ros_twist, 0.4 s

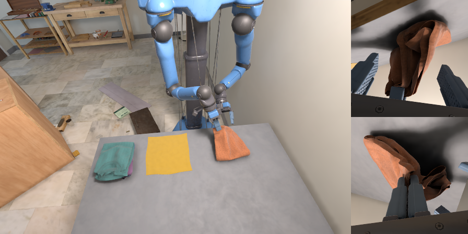R 446 48 915, 38 34 -86, -91 0 -41, 6. L 383 101 873, 88 -6 -47, 29 85 44, 94. Base. Camera 1007 -180 1643, -68 -1 -73, 6 100 -6

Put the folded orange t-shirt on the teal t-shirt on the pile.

right_twist: {linear: {x: 0.000, y: 0.000, z: 0.000}, angular: {x: 0.00, y: 0.00, z: 0.00}}
right_gripper: {position: 0.007}
left_twist: {linear: {x: 0.077, y: 0.006, z: -0.015}, angular: {x: 0.05, y: -0.02, z: 0.02}}
left_gripper: {position: 0.094}
cmd_vel: {linear: {x: 0.000, y: 0.000}, angular: {z: 0.000}}
